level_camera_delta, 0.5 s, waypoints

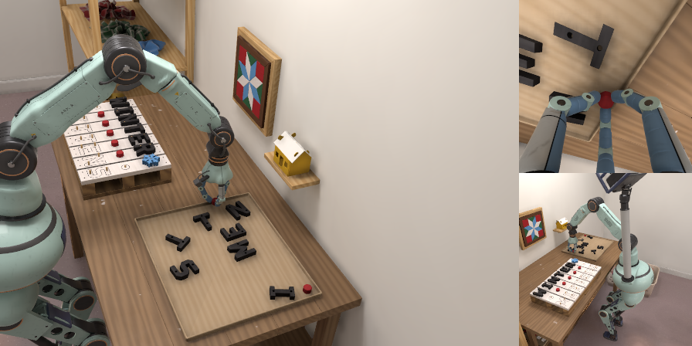R -41 1038 1285, 0 100 0, -39 0 92, 19, tips 0 -17 146, 16 9 146, -15 8 146. Base. Camera 1077, 6 58 81, 100 -9 0

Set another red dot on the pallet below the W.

R430425565500499500485t500507497i490494495m511494495
